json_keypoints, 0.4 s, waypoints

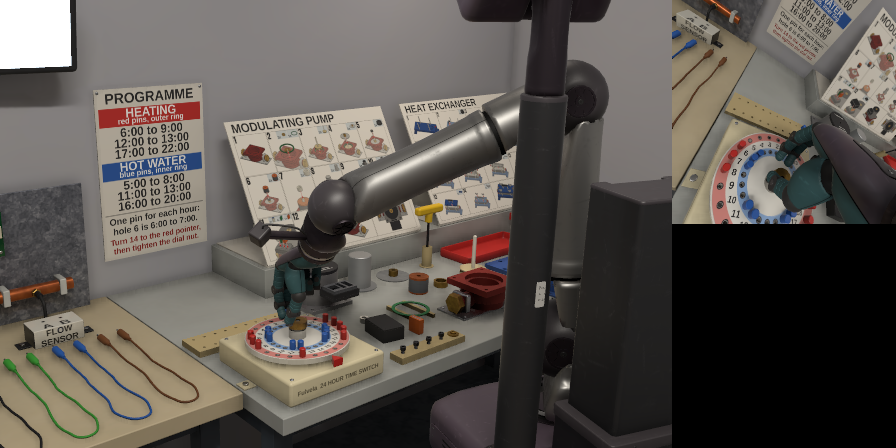R 297 338 87, 1 2 -100, 100 6 1, 19, tips 25 36 121, 24 69 125, 7 69 125, -10 41 63, -21 39 57. Base. Camera -823 703 585, 89 -35 -28, -36 -93 1
{"arm": {"points": [295.4, 336.5, 207.4, 277.6, 337.3, 87.2, 316.1, 339.7, 87.7], "thumb": [24.9, 35.9, 121.2], "index": [23.7, 69.4, 125.3], "middle": [6.6, 69.4, 124.9], "ring": [-9.7, 41.0, 62.9], "little": [-21.3, 39.4, 57.4]}, "base": [0.0, 0.0, 0.000]}

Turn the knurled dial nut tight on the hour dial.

{"arm": {"points": [293.5, 333.5, 204.7, 263.8, 331.6, 84.6, 324.1, 336.9, 84.8], "thumb": [13.3, 18.2, 124.2], "index": [23.8, 72.3, 125.4], "middle": [6.5, 72.7, 124.9], "ring": [-9.8, 40.7, 64.7], "little": [-21.1, 39.6, 59.4]}, "base": [0.2, -0.1, -0.001]}
